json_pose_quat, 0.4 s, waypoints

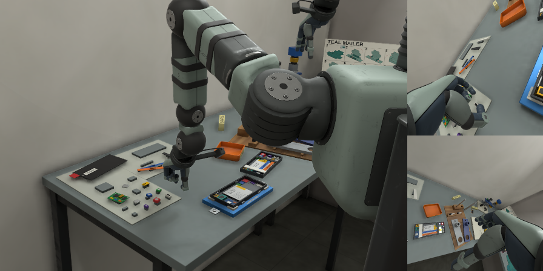R 562 12 403, 0 0 -100, 100 0 0, 81, tips 13 -10 103, 18 89 104, 3 90 105, -11 90 102. L 444 350 44, 0 -7 -100, -90 -44 3, 15, tips 14 -20 90, 14 -59 91, 5 -37 63, -8 -34 56. Base. Camera -569 402 618, 92 -10 -38, -9 -99 5
{"right": {"position": [0.562, 0.012, 0.403], "rotation": [0.000, 0.707, 0.707, -0.001], "gripper": 0.081, "thumb": [0.013, -0.010, 0.103], "index": [0.018, 0.089, 0.104], "middle": [0.003, 0.090, 0.105], "ring": [-0.011, 0.090, 0.102]}, "left": {"position": [0.444, 0.350, 0.044], "rotation": [0.027, 0.850, -0.527, 0.018], "gripper": 0.015, "thumb": [0.014, -0.020, 0.090], "index": [0.014, -0.059, 0.091], "middle": [0.005, -0.037, 0.063], "ring": [-0.008, -0.034, 0.056]}, "base": [0.000, 0.000, 0.000]}

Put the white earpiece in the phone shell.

{"left": {"position": [0.447, 0.375, 0.032], "rotation": [-0.001, 0.912, -0.410, 0.003], "middle": [0.005, -0.037, 0.062], "ring": [-0.008, -0.034, 0.055]}}
